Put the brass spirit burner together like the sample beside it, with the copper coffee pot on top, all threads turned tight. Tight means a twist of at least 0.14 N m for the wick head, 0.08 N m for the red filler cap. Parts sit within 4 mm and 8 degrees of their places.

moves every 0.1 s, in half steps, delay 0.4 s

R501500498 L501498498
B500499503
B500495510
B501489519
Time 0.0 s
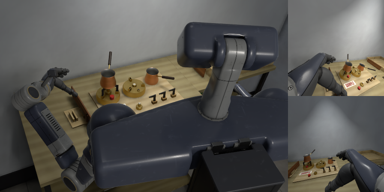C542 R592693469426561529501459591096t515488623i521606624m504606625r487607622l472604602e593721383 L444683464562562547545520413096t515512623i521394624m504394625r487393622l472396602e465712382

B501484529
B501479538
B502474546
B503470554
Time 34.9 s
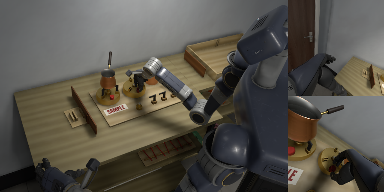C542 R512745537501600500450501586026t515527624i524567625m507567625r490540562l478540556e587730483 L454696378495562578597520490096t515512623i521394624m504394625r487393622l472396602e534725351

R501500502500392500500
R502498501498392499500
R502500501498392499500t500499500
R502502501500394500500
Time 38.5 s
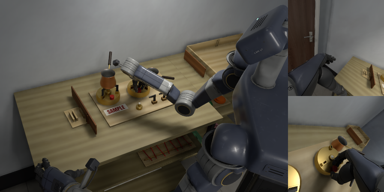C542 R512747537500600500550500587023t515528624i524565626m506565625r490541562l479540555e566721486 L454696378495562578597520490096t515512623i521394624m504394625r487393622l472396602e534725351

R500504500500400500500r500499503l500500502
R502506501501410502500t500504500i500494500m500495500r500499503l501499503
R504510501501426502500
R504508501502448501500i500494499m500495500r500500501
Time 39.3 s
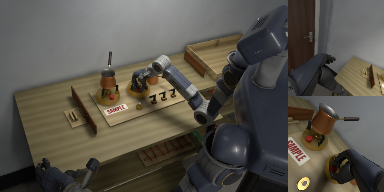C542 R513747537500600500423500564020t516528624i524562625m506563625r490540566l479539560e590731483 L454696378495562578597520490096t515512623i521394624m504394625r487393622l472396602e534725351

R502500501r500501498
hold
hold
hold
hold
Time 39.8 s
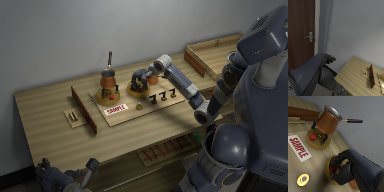C542 R512747537500600500422501562021t516527624i524563625m506564625r490541563l478540557e590730483 L454696378495562578597520490096t515512623i521394624m504394625r487393622l472396602e534725351

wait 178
Rt500507498i499498499m500497499
R504500499t500515496i499494499m499494498r500500498l500500498
Rt501522493i499491497m499491496r500500497
R504500499i499491497l501501498
R504504499500518500500i498490497m500492497r500500497l501501498
R504508501500550500500l501501498
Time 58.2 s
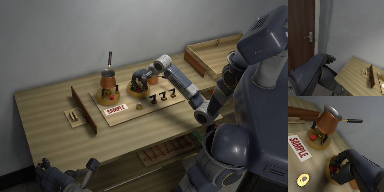C542 R513747537500600500422501562019t516529624i523562624m506563624r490541563l478540557e590731483 L454696378495562578597520490096t515512623i521394624m504394625r487393622l472396602e534725351

R504512501498572499500i498490497r500501497l500500498
R504512501499578498500m500491497l500500498
R504512501499578498500
R506514502499576498500t506518494r499501499l500501499
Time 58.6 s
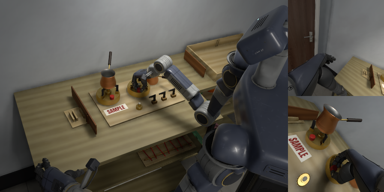C542 R513748537500600500429500570015t515532623i524561625m506562624r490541559l479541554e590731481 L454696378495562578597520490096t515512623i521394624m504394625r487393622l472396602e534725351

R508514500499568498500
R508514500499560498500t509519494m499490496r499501499
R508512500498554499500
R508512500498546499500t512519494
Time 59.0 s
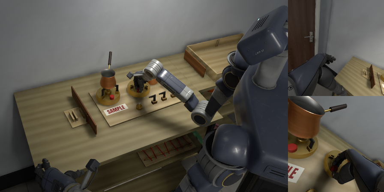C542 R512748537499600500479500598015t511532623i523560624m507562624r490542557l479541552e583729482 L454696377495562578597520490096t515512623i521394624m504394625r487393622l472396602e534725351

R508514500499530498500
R509512498497514497500t516519494i498494498m499489496
R511512499
hold
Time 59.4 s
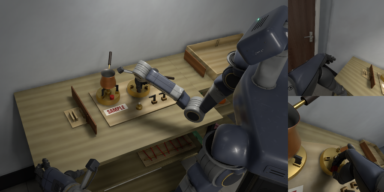C542 R512748537499600500521500598014t508532623i524558624m507562624r490543556l478542551e575726484 L454696378495562578597520490096t515512623i521394624m504394625r487393622l472396602e534725351

hold
hold
R509512498499488498500t506510497i499497499m500494498
R509512498499470498500t499500500i500500501m500499500
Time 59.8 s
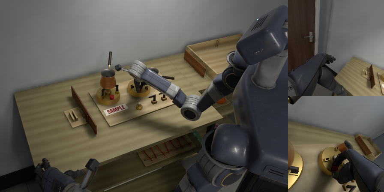C542 R512748537499600500529500596014t512531623i524558624m506563624r489543556l478542551e574725484 L454696378495562578597520490096t515512623i521394624m504394625r487393622l472396602e534725351

R509506497496464499500t495498500i500501500m500501500
R509502497496466499500
R506494500498476499500t497499499i500501499m500502500
R502486499500488500500i500501500m500502500
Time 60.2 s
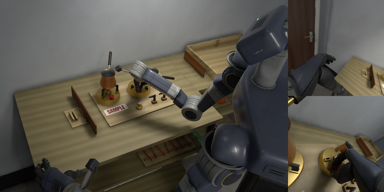C542 R512748538499600501518499598015t517531624i524558624m506563624r489543556l478542551e576726484 L454696378495562578597520490096t515512623i521394624m504394625r487393622l472396602e534725351

R502488499i500501500
hold
Rt501499501i500503501r500500503l501498502
Rt502499501i500504501r500499504l500499503
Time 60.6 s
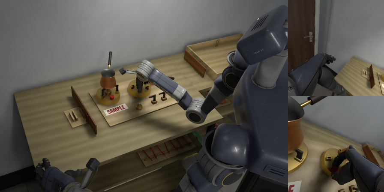C542 R513747537500600499501501600019t513528623i524560624m506564624r489543556l478542551e580728483 L454696378495562578597520490096t515512623i521394624m504394625r487393622l472396602e534726351

R502496501t502499501i500505501m500501501r500498507l501498505
R502484501500498500500l500499504
R501472498500494500500t501497501i500504501m500503501r500501503
R502474488500478500500i500503500r500500502l500500502
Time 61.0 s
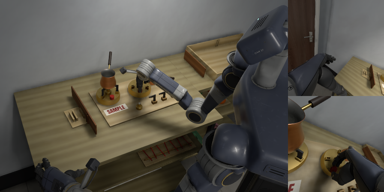C542 R513746537500600499500501600022t513528624i524563625m506566624r490542558l478541553e580728483 L454696378495562578597520490096t515512623i521394624m504394625r487393622l472396602e534725351

R504484474500460500500t501498500m500502500r500500502
R506492458500444500500i500501500l501500502
R506500445500432500500
R506506437500428500500r500499501
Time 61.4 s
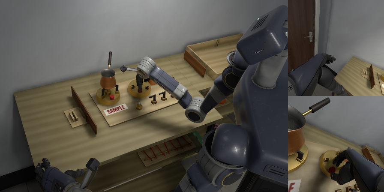C542 R513742536500600499492501600028t515525625i524568625m506568626r490541564l478540557e580728483 L454696378495562578597520490096t515512623i521394624m504394625r487393622l472396602e534725350

R506510437500430500500
R505514447500436500500
R504514457499444502500
R504514474499458502500
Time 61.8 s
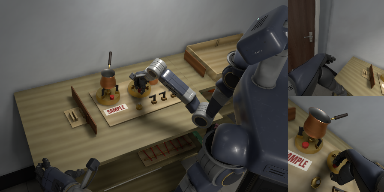C542 R514742525501600500446501584029t515525624i524569625m506569625r490541565l479539559e589732477 L454696378495562578597520490096t515512623i521394624m504394625r487393622l472396602e534725351

R504512487500472500500
R504506495500486500500
hold
hold
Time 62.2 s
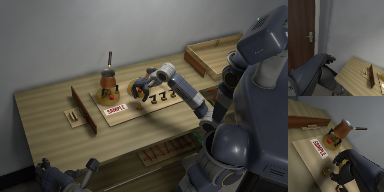C542 R514745515500600500416500554029t515525624i524569625m506569625r490540566l479540559e596733472 L454696378495562578597520490096t515512623i521394624m504394625r487393622l472396602e534725351

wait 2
R502500501
hold
R502500501
R502500501
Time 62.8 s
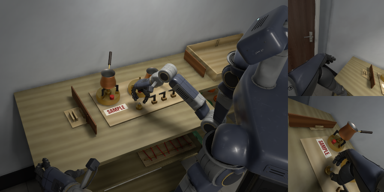C542 R515746515500600500413500549029t515525624i524569625m506569625r490540566l479540559e597733471 L454696378495562578597520490096t515512623i521394624m504394625r487393622l472396602e534725351

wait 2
R502516501
R502530499t500504500i500495500m500495500
R502534499
R502528501t500504500
R502516501t500504499i500498499m500498499
Rt500501500i500499500m500499500
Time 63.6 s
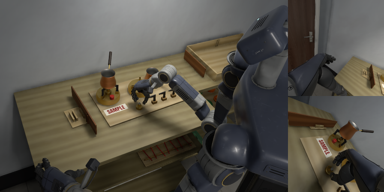C542 R515749515500600500413500549028t515526624i524568626m506568625r490540566l479540559e598734470 L454696378495562578597520490096t515512623i521394624m504394625r487393622l472396602e534725351

Rt500502500i500498500m500498500
Rm500497500
Rt500503500i500495500m500495500
Rt500503500i500495500m500495500
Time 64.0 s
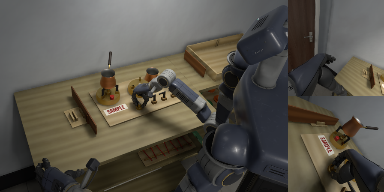C542 R515753515500600500413500549018t515530624i524563625m506563625r490540566l479540559e599734468 L454696378495562578597520490096t515512623i521394624m504394625r487393622l472396602e534725351

Rt500503500m500497500
Rt500503500
Rt500502499m500499499
Rt500506498i499496498m500496498r500500498l500500499
Rt500507497i499495498r500500497l500500497
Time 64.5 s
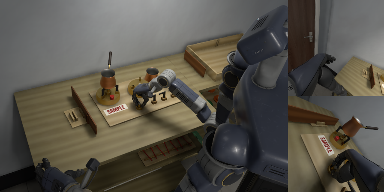C542 R515753515500600500413500549011t515533624i524559626m506558625r490540566l479540559e599734468 L454696378495562578597520490096t515512623i521394624m504394625r487393622l472396602e534725351

Rt500508498m500496499l501500497
Rt501508498r500500497
Rr500500497l501501498
Rm500496498l500500498
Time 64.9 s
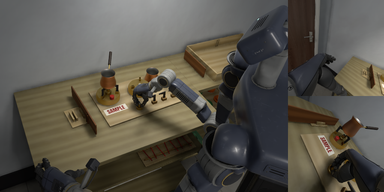C542 R515753515500600500413500549008t515534624i524557625m506557625r490540564l478540558e599734468 L454696378495562578597520490096t515512623i521394624m504394625r487393622l472396602e534725351

Rr500500497l500500498
R502496501l500500498
R502482501500496500500r500501497l500501498
R501466504500488500500
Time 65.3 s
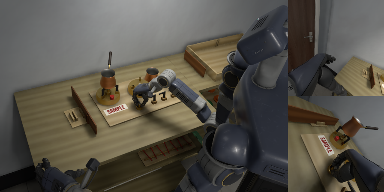C542 R515753515500600500413500549008t515535624i524557625m506557625r490540561l479540555e599734468 L454696378495562578597520490096t515512623i521394624m504394625r487393622l472396602e534725351

R501454517500468500500
R501446532500450500500t500507498r500501499l500501498
R502448551500434500500e458478585
R501456565498424499500
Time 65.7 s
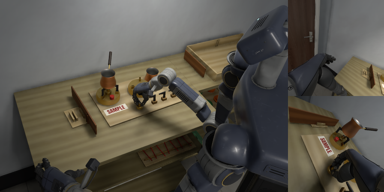C542 R514750515500600500411500545008t516535624i524557625m507557625r490541558l478541553e598734470 L454696378495562578597520490096t515512623i521394624m504394625r487393622l472396602e534725351

R501466573498420499500t501509497i499495498r500501499
R498474575500418500500t501510497m499495498
R499484573499420502500t501511497i499494499r500501499
R500492569499420502500
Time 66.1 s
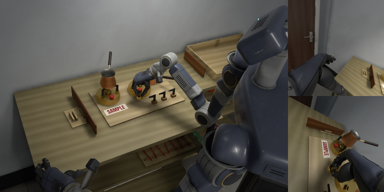C542 R514739525501600500400501499008t515535624i524557625m507557625r490541557l478542551e589729487 L454696378495562578597520490096t515512623i521394624m504394625r487393622l472396602e534726350

R501504559502426501500
R501514546502436501500i498494498
R500520527500452500500t500508497m500496498r499501500
R500520513500470500500t500507498i499495498
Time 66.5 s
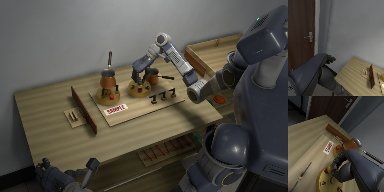C542 R514735542501600499419500441007t516535624i524557626m506556625r490542556l478542551e580714510 L454696378495562578597520490096t515512623i521394624m504394625r487393622l472396602e534726350

R503512503500486500500i499496498m500497499
Rt501507498
R502498499502500501500
Rt501508498
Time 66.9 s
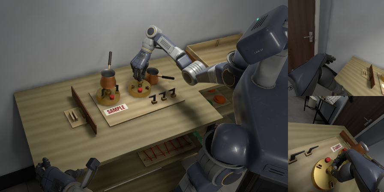C542 R514739549501600500447500415007t515535624i524557626m506556625r490543556l478542551e574701519 L454696378495562578597520490096t515512623i521394624m504394625r487393622l472396602e534726351

Rt501509497i499495498m500496498
hold
hold
R501498498
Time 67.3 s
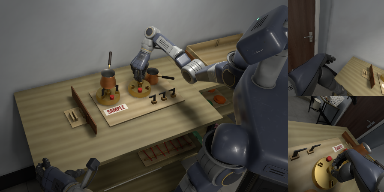C542 R514740549500600500449500414007t515535624i523557625m506556625r489543556l478542551e574701519 L454696378495562578597520490096t515512623i521394624m504394625r487393622l472396602e534726350

R499498498t501510497i499494498
Rm500495498
hold
hold
R503500497
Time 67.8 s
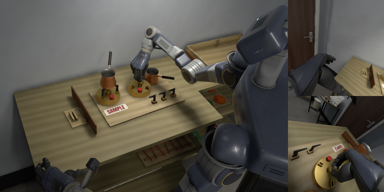C542 R514740549500600500448500414007t515535624i523557625m506556625r489543556l478542551e574701519 L454696378495562578597520490096t515512623i521394624m504394625r487393622l472396602e534726350

R503504497
R503506497
R503508497
R501508498
R501508498
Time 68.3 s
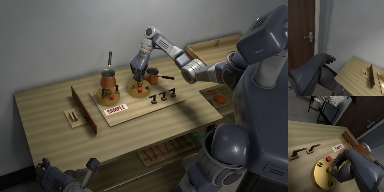C542 R514740549500600500448500414007t515535624i524557625m506556625r489543556l478542551e574701519 L454696378495562578597520490096t515512623i521394624m504394625r487393622l472396602e534726350

R502506499
R502508499
R502508499
R502508499
